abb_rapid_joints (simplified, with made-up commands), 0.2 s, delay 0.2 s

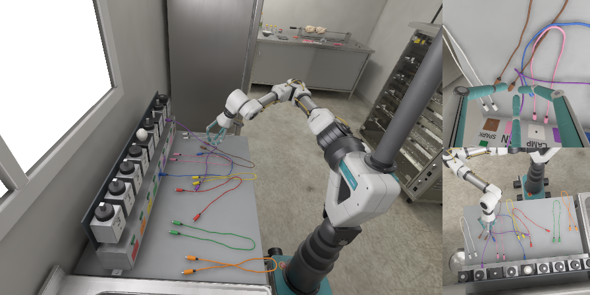R joints 126 81 -119 132 72 -84 -8, 535 -427 84, 33 -18 -93, 52 86 2, 19, tips 0 -27 199, 10 5 199, -9 6 199. Torso joints 274. Base. Camera 533 521 781, -4 -79 -61, -100 -2 9
MoveAbsJ [125.8,81.1,-118.6,131.7,71.9,-83.8,-7.6], v10, fine, tool0;
g_MoveTo 19.5;
Set_thumb [0.0,-26.7,199.2];
Set_index [9.6,5.1,199.2];
Set_middle [-9.3,5.6,199.2];
Set_torso [274.3];
Set_base [0.0,0.0,0.0];

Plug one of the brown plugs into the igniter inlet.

MoveAbsJ [119.6,80.0,-121.0,127.8,66.3,-76.9,-7.9], v150, fine, tool0;
g_MoveTo 19.3;
Set_thumb [0.0,-26.5,198.9];
Set_index [9.4,5.4,199.1];
Set_middle [-9.3,5.7,199.1];
Set_base [0.1,0.0,0.0];
